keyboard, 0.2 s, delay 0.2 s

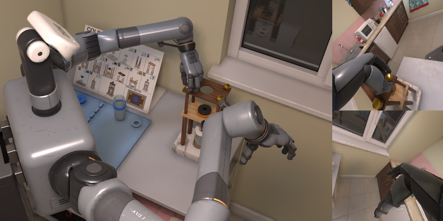R 285 919 734, 0 100 0, 92 0 40, 96, tips 17 -13 122, 29 106 123, 6 107 125, -18 107 121. L 120 1157 1242, -1 100 1, -45 -2 89, 28, tips 17 -25 124, 25 -68 125, 6 -69 125, -13 -40 67. Base. Camera 2315, 2 72 69, 100 -3 0

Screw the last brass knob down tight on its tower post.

L> r1 s1 q12 l1
